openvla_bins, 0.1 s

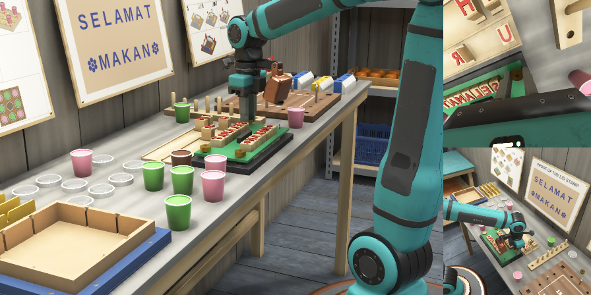R 69 -76 1526, 1 95 32, 58 -26 77, 23. Camera 455, -1 -95 -31

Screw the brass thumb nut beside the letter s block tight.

128 128 128 128 127 127 89
